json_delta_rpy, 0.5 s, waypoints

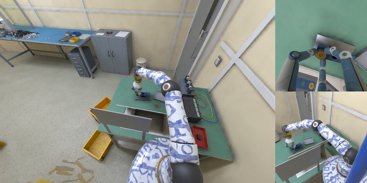R 609 283 69, 0 0 -100, -7 -100 0, 25, tips 0 -21 146, 19 7 146, -15 15 146. Base. Head 11 49. Camera 17 167 766, 65 13 -75, 20 -98 0

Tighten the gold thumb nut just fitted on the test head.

{"arm": {"position": {"x": -0.8, "y": 0.3, "z": 0.5}, "rotation": {"roll": 0.0, "pitch": 0.0, "yaw": 48.7}, "grip": 0.23, "thumb": {"thumb_x": 0.0, "thumb_y": -3.5, "thumb_z": 0.0}, "index": {"index_x": 3.3, "index_y": 1.7, "index_z": -0.6}, "middle": {"middle_x": -4.0, "middle_y": 2.1, "middle_z": 0.1}}}
